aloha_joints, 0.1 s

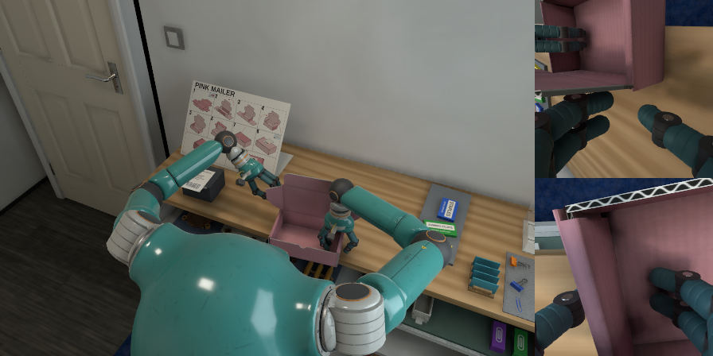R joints 74 38 -70 89 74 -87 -25, 467 -96 841, 0 -4 -100, -1 100 -4, 41, tips 0 -29 145, 12 29 147, -12 29 147. L joints 50 45 -27 82 96 -82 -60, 512 146 928, 0 -70 -72, 0 72 -70, 21, tips 0 20 146, 12 -16 145, -12 -19 147. Torso joints 486. Base. Camera -424 -283 1890, 68 33 -65, 42 -91 -1
[0.881, 0.793, -0.479, 1.428, 1.684, -1.424, -1.053, 0.16, 0.000, 0.020, 0.146, 0.012, -0.016, 0.145, -0.012, -0.019, 0.147, 1.288, 0.656, -1.217, 1.553, 1.296, -1.522, -0.443, 0.33, 0.000, -0.029, 0.145, 0.012, 0.029, 0.147, -0.012, 0.029, 0.147, 0.486, 0.000, 0.000, 0.000]

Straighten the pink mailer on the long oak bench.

[0.865, 0.795, -0.514, 1.539, 1.672, -1.373, -0.964, 0.18, 0.000, 0.020, 0.145, 0.012, -0.020, 0.147, -0.012, -0.019, 0.147, 1.286, 0.645, -1.231, 1.537, 1.284, -1.524, -0.439, 0.37, 0.000, -0.030, 0.145, 0.012, 0.037, 0.149, -0.012, 0.031, 0.148, 0.485, 0.000, 0.000, 0.000]
